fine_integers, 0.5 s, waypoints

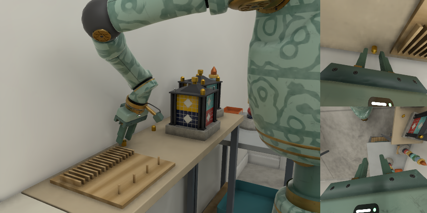R 361 -347 372, 1 0 -100, 78 62 1, 34. L 481 307 28, 36 16 -92, -40 92 0, 34. Base. Camera -383 701 379, 82 -51 -25, -53 -85 0
36100,-34709,37174,13559,28215,105,3443,48137,30687,2816,-5547,26850,1197,3353,0,0,0

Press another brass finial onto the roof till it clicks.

36097,-34720,37171,13561,28216,107,3443,48064,30673,1718,-5548,26843,1188,3353,-1,5,2
